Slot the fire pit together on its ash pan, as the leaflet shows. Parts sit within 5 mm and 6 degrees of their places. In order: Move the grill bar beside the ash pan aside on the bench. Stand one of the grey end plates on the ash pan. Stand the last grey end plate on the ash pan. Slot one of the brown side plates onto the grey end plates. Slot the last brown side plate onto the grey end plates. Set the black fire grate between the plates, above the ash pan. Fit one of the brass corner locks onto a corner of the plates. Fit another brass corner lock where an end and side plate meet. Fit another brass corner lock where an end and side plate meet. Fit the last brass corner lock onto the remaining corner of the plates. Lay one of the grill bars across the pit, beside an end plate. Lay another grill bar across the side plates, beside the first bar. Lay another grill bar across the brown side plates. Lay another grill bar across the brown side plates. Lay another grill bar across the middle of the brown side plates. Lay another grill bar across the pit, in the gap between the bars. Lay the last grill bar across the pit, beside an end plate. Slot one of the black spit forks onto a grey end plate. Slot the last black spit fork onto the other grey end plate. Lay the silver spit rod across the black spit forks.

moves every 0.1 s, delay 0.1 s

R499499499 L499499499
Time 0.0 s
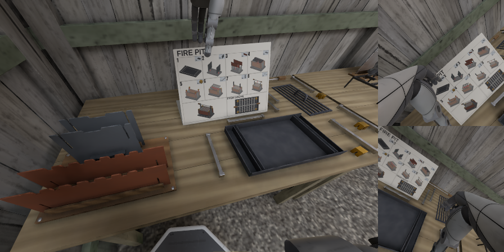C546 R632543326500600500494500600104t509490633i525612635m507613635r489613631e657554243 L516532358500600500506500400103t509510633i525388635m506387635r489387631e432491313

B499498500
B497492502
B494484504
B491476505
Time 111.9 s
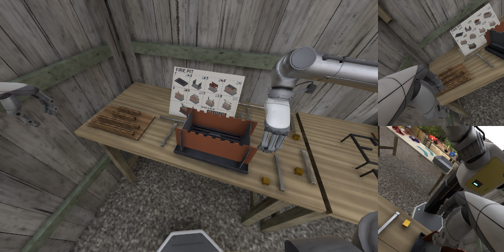C546 R575599321500600500471500404045t514520634i525582636m506582635r489583631e642541294 L384578335500600500480500402039t514477634i525422636m506422635r489420631e354520224

R533526472500495500500
R523537480499496500500
R513545488
R506550494
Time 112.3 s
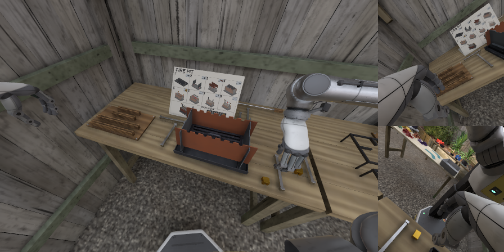C546 R586611311500600500478500402045t514520634i525582636m506582635r489582631e649540280 L384578335500600500480500402039t514477634i525422636m506422635r489420631e354520225

R502551497e499523508
R501548498e497523510
R500542499501499500500
R500533499
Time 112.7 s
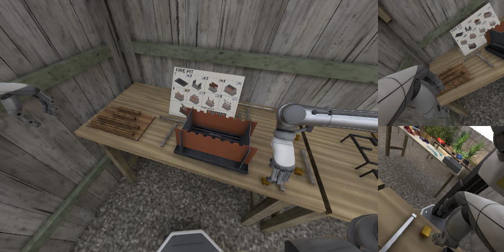C546 R587633310500600499478499402045t514520634i525582636m506582635r489582631e649550282 L384579335500600500480500402039t514477634i525422636m506422635r489420631e354519225

R500522499
R500511499
hold
hold
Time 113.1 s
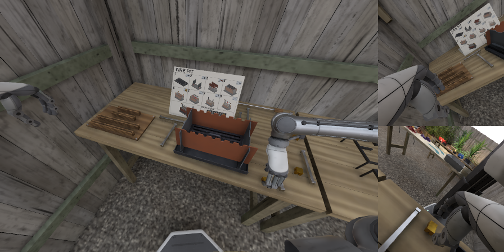C546 R587641310500600500479500402045t514520634i525582636m506582635r489582631e648556284 L384578335500600500480500402039t514477634i525422636m506422635r489420631e354520225

hold
R500500499
R501502499t500501500i500498500m500498500r500498500
R502510499500502500500t501505500i500494500m500495500r500495500
R502518498500503500500t501508500i500491500m500492500r500492500
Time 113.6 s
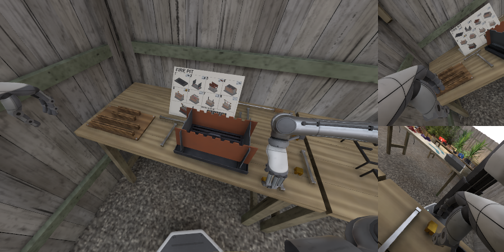C546 R588642310500600500478500402044t514521634i525580636m506581635r489581631e648556284 L384578335500600500480500402039t514477634i525422636m506422635r489420631e354520225

R501521498t502510500i500490500m500490500r500490500 L501499499
R501519499t501509500i500494500m500495500r500495500
R500511500t500503500i500495500m500495500r500495500
R500503499t500499500i500498500m500499500r500496500
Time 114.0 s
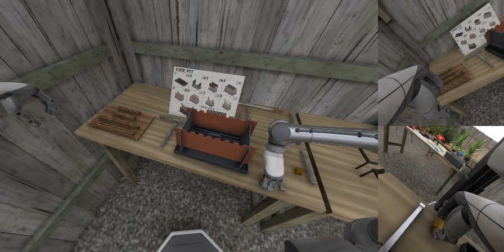C546 R588651310500600500476500403024t515531634i525571636m506571635r489572631e647561285 L384578335500600500480500402039t514477634i525422636m506422635r489420631e354520225

Rt500509498i499493498m500497499r500494500
Rt502520494i498489496m500495498
Rt502523492i498488496m500494497
Rt501519494i499489497
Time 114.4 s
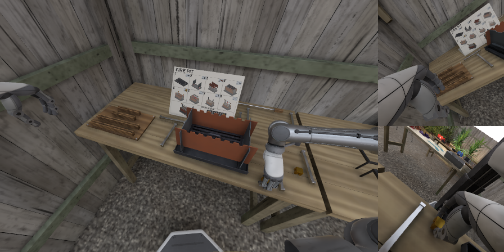C546 R588651310500600500476500403021t516532634i524569635m506570635r489566631e648562285 L384578335500600500480500402039t514477634i525422636m506422635r489420631e354520225

Rt501518495i499487497m500493498r500498500
Rt501517495i499487496
Rt501516495i499488496
Rt501515496i499490497m500494498
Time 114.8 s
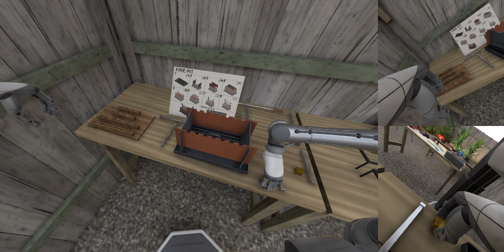C546 R588651310500600500476500403021t516532634i525568636m507570635r489564631e648562285 L384578335500600500480500402039t514477634i525422636m506422635r489420631e354520225

Rt501513496i499492497m500495498
Rt500512497i499493498
R500500499t500511497
Rt501511497
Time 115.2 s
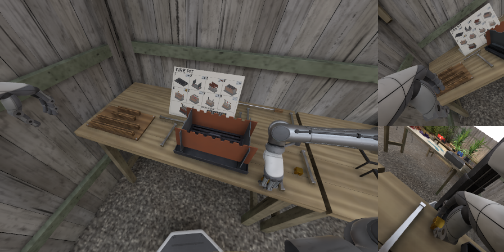C546 R588651310500600500476500403021t515531634i525568635m507570635r489564631e647562285 L384578335500600500480500402039t514477634i525422636m506422635r489420631e354520225

R500500500t501511497m499496499
Rt501512497
R500500499t501512497
Rt501512497
R500494499t501512497
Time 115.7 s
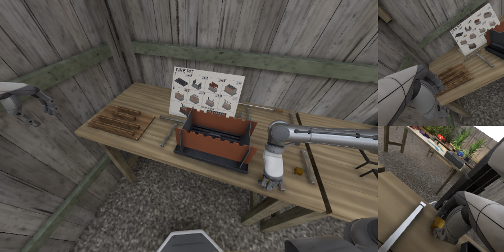C546 R588651310500600500476500403021t515531634i525568635m506569635r489564631e647562285 L384578335500600500480500402039t514477634i525422636m506422635r489420631e354520225

R500483499t501512497
R500469499t501511497
R500457499t501511497
R500450499t501511497
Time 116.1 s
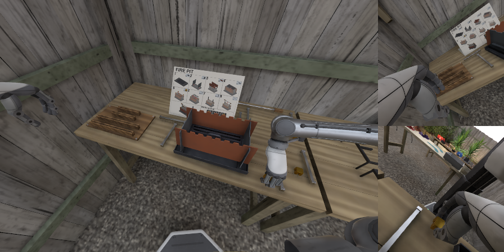C546 R588642310500600500476500403022t515531634i525568635m506570636r489564631e648558283 L384578335500600500480500402039t514477634i525422636m506422635r489420631e354520225

R500447500t501511497
R498446501500501500500t501511497e499471497
R493445504t501511497
R485449508499502500500t501511497
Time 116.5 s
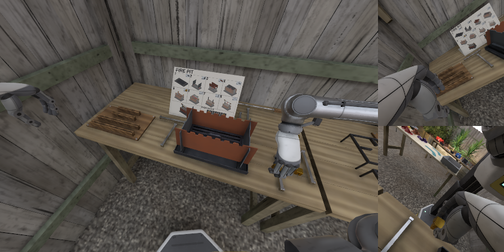C546 R587620311500600501475501403022t515531634i525568635m506570636r489564631e649546280 L384579335500600500480500402039t514477634i525422636m506422635r489420631e354520225

R476455514499503500500t501511497
R467462519499504499500t501511497
R461469523499505499500t501512497
R460479523499505500500t501512497e477505539
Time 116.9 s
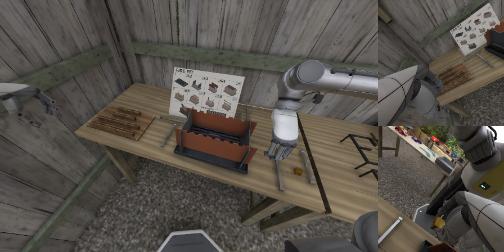C546 R576602317501600500471500404022t515531634i525568635m506570636r489564631e646541287 L384579335500600500480500402039t514477634i525422636m506422635r489420631e354520225

R462491521500505500500t501512497e476505536
R471504515500504500500t501511497
R485515507t501511497
R497516502t501511497
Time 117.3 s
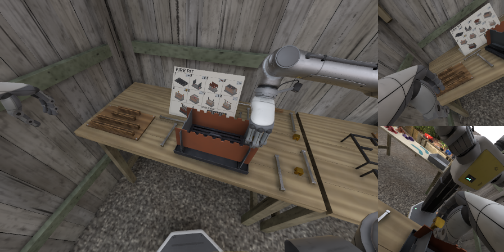C546 R562599325502600499465499406022t515531634i525568635m506570636r489564631e637543302 L385579335500600500480500402039t514477634i525422636m506422635r489420631e355520224

R501509499t501511497
Rt501512497
Rt501512497
Rt501511497
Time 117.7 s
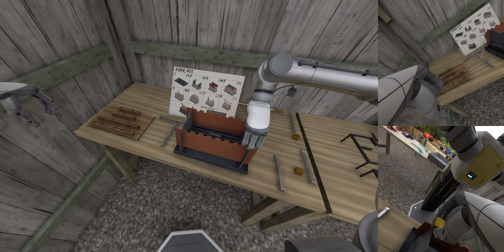C546 R561603326502600499465500406022t515531634i525569635m506570636r489564631e636546303 L384578335500600500480500402039t514477634i525422636m506422635r489420631e354520224

R501501499t501511497
R503505500499500501500t501511497
R503509500t501511497
R502510499t501511497
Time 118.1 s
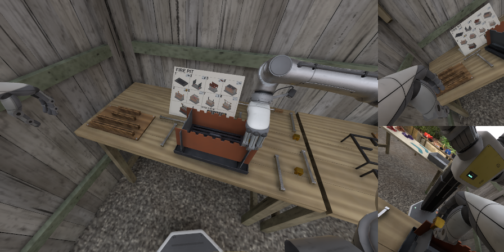C546 R562604326501600498465498406022t515531634i525568635m506570636r489564631e636546303 L384578335500600500480500402039t514477634i525422636m506422635r489420631e354520225

R501507499t501512497
R500503499t501511497m500495498
Rt501512497
R501503499t501512497
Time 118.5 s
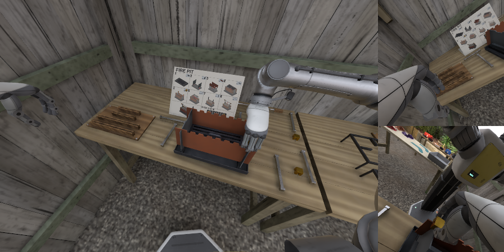C546 R562606326501600499465499406021t515531634i525569636m506570636r489564631e636548303 L384579335500600500480500402039t514477634i525422636m506422635r489420631e355520225

Rt501512497
Rt500506499i499496499m500498499
Rt500499500i500499500m500499500
Ri500501500m500501500r500501500
